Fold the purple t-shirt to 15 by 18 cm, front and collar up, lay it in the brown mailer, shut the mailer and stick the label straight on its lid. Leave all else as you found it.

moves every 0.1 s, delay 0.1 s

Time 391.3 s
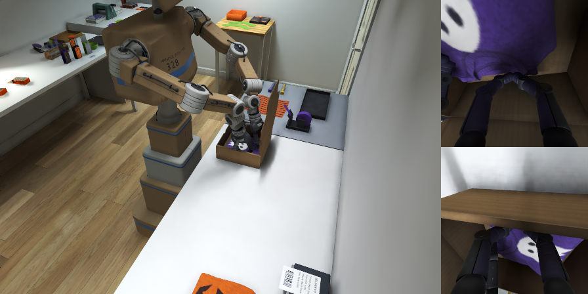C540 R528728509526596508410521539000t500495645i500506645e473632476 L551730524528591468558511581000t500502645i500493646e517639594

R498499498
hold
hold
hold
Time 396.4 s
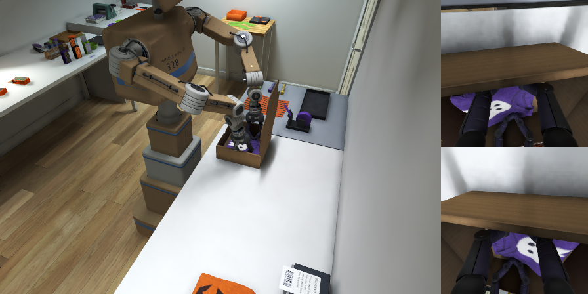C540 R528728508525596508410521539000t500495645i500505645e473632475 L543729541506598480592487463000t500503644i500493646e524627597

L499503501
L499498501
hold
hold
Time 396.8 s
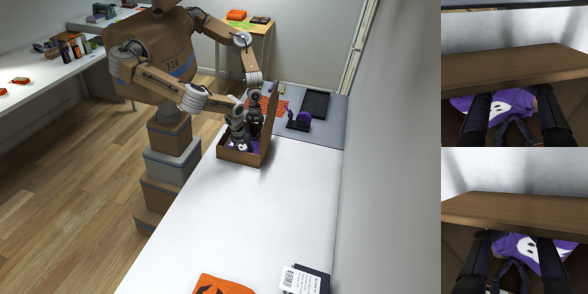C540 R528728508525596508410521539000t500495645i500505645e473632475 L543729541507598480592486463000t500503645i500493646e523628597

Li500533479
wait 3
R499498501 L499499499
L498499498
R500499502 L498499498
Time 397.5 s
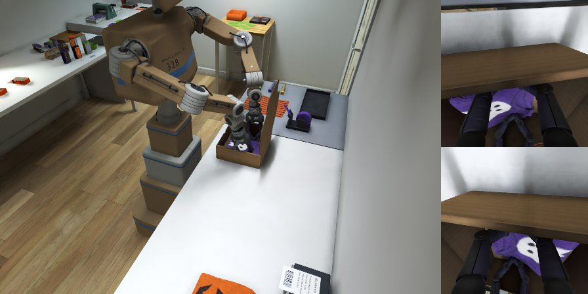C540 R528728508525596508410521539000t500495645i500505645e473632475 L543729541507598480592486463000t500503645i500493646e523627597

R500499502 L498499497
R500499502 L497499496
R500499502 L497499496
R500499503 L497499497
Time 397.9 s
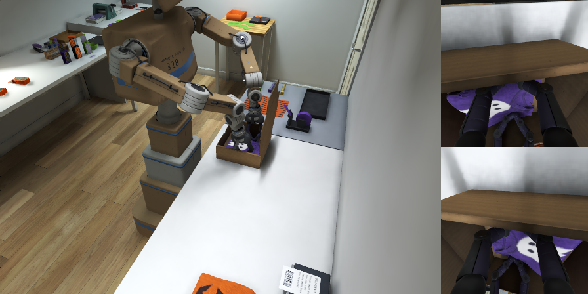C540 R528728508525596508410521539000t500495645i500506645e473632476 L542729539507598480592486463000t500503645i500493646e522628595

L498499497
R499499503 L498499497
R499499503 L498499496
L497499497
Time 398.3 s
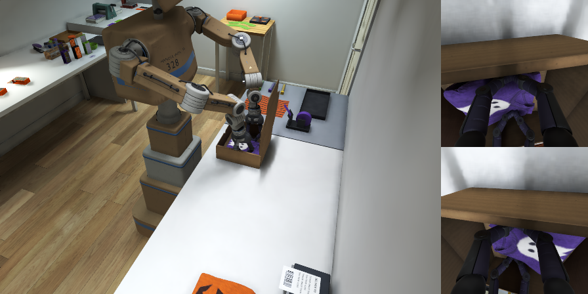C540 R529728509525596508410521539000t500495645i500505645e473632476 L542729537507598480592486463000t500503645i500493646e521628594

R500499501 L497499498
R500499501 L498499498
hold
R499499501
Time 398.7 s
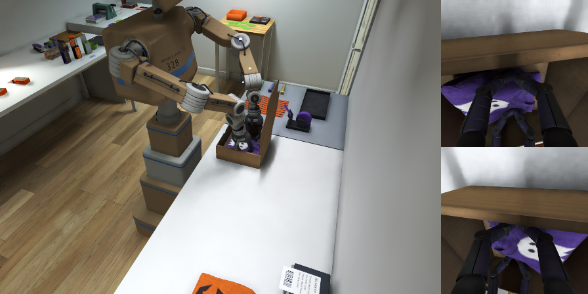C540 R529728510525596508410521539000t500495645i500505645e473632477 L541729536507598480592486463000t500503645i500493646e520628592

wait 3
R499498501t500512493i500479488 Lt500488492i500523486
Rt500493499i500501497 Lt500508499i500501496
Rt500481501i500519501 Lt500518501i500482500
Ri500524502 Lt500522502i500477502
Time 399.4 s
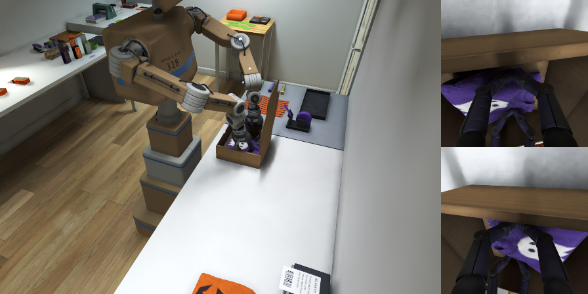C540 R529728510525596508410521539000t500493644i500505645e474632477 L541729536507598480592486463000t500505644i500493645e520628592

Rt500483502i500526503 Lt500519502i500478503
Ri500521502 Li500483502
Ri500518501 Lt500504500i500486501
Ri500516501 L498500501i500487502
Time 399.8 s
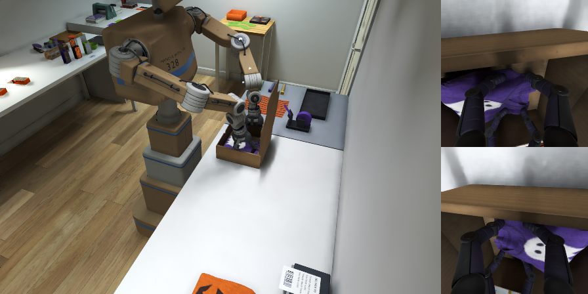C540 R530728510526596508410521539034t500473646i500524645e474631477 L542729536507598480592486463034t500528646i500477645e520628592

Li500488502
R497500500i500512502
R497499500 L498499501i500490502
R498498500i500509503 L498497501
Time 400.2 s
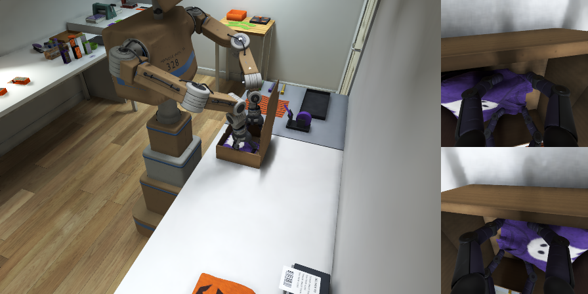C540 R530728510525596508410521539043t500472646i500531645e474631477 L542729535507598480592486463040t500528646i500472645e520628592

R498496501 L498495501t500497499i500499501
R498493501i500506503 L498493501t500494499i500509499
R498491500i500503502 L498490501t500490497i500517496
R498488500i500500501 L499487502t500503501i500502500
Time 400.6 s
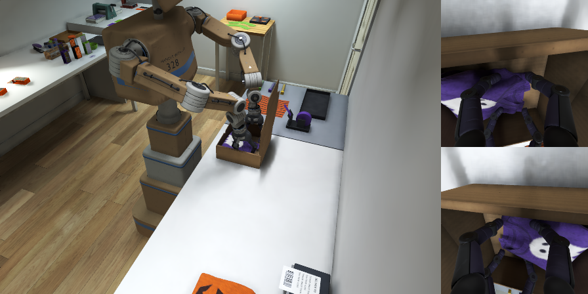C540 R529726510525596508410520539048t500472646i500536647e474630476 L541727535507598480592486463039t500526645i500470646e521627592

R498483500i500497500 L499482503
R497478500i500493499 L497478503
R496473500i500492499 L496471505i500497501
R494469500i500494499 L495467507
